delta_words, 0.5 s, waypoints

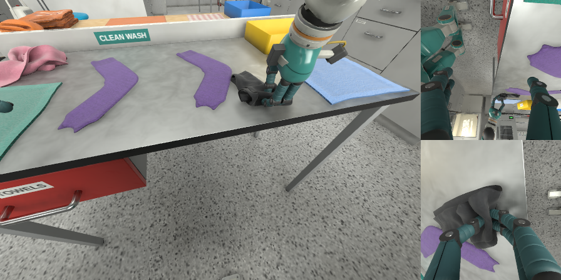R 147 208 312, -1 95 32, 8 32 -94, 6, tips 0 -18 147, 12 4 148, -12 6 147. L -297 132 107, 56 81 15, -26 0 97, 126, tips 0 75 145, 12 -74 147, -12 -74 147. Base. Head -15 50. Camera 1034, 0 77 64, 100 0 0

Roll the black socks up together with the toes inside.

R away 2 tipnear 1 close 6t500516494i500487494m500490495 L right 0 B500500500 E500500
